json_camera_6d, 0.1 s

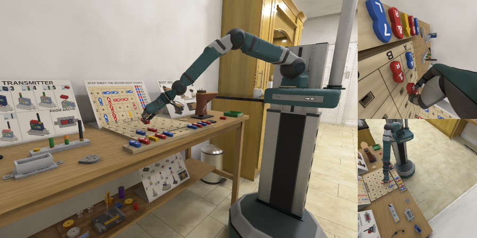R -169 4 931, -49 63 60, -68 15 -72, 6, tips 15 32 124, 16 60 125, 7 45 63. Base. Camera 250, 1 -98 -21
{"arm": {"position": [-0.169, 0.004, 0.931], "rotation": [0.545, 0.762, -0.349, -0.677, 0.155, -0.719], "gripper": 0.006, "thumb": [0.015, 0.032, 0.124], "index": [0.016, 0.060, 0.125], "middle": [0.007, 0.045, 0.063]}, "base": [0.000, 0.000, 0.000]}

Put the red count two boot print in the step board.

{"arm": {"position": [-0.174, 0.007, 0.934], "rotation": [0.537, 0.770, -0.344, -0.678, 0.152, -0.719], "gripper": 0.000, "thumb": [0.016, 0.041, 0.121], "index": [0.017, 0.051, 0.122], "middle": [0.007, 0.045, 0.063]}, "base": [0.000, 0.000, 0.000]}
